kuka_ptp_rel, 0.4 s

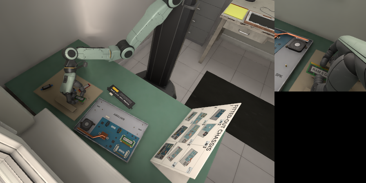R joints 31 38 73 38 -87 -19, 728 -192 41, -1 42 -91, 100 5 2, 13, tips 23 34 129, 23 77 131, 8 54 75, -14 52 67. Torso joints 514. Base. Camera 991 291 836, -52 -24 -82, -51 86 7

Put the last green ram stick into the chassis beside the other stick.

PTP_REL {A1 -3.15, A2 -7.06, A3 15.61, A4 -2.47, A5 -4.97, A6 7.50}
GRIP(0.0)
